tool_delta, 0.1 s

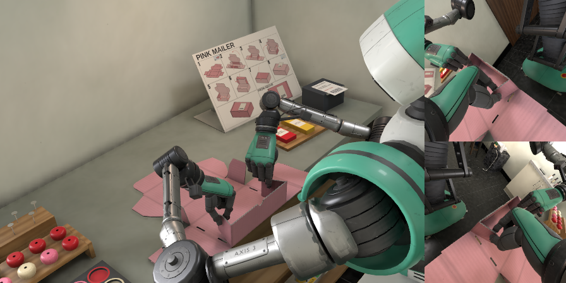R 86 739 1029, 1 100 -1, -34 -1 -94, 0, tips 14 39 123, 17 51 125, 6 45 63, -10 43 56, -22 42 51. L -43 744 893, 0 100 -2, -92 -1 -39, 0, tips 15 -39 124, 17 -51 126, 7 -45 63, -10 -43 56, -22 -42 51. Base. Camera 808, -5 50 86, 100 9 0

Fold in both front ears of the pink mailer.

R504519504500500484500t502518493i504480491m500500500r500500500l501500500 L504481503500500516500t501481492i503520491m500501501r500501500l501500500 B500500500
